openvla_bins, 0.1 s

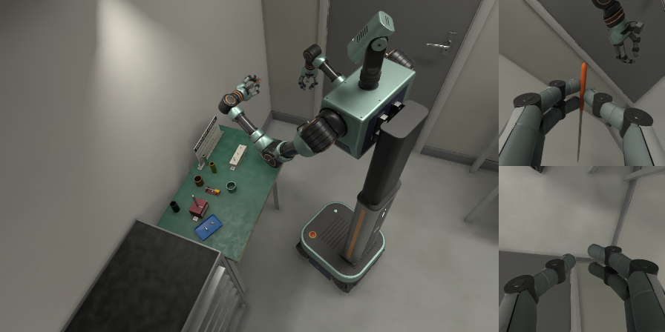R 325 -445 1880, 4 51 86, -98 -14 14, 14, tips 0 -16 146, 12 15 147, -12 15 147. L 34 -413 1646, 56 -58 59, 57 79 24, 0, tips 0 10 145, 12 -8 146, -12 -8 146. Base. Camera 1533, -12 -57 -81

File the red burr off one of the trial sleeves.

128 128 128 128 128 128 28 128 128 128 128 128 128 128 128 128 128 128 128 128 128 128 1 128 128 128 128 128 128 128 128 128 130 144 139
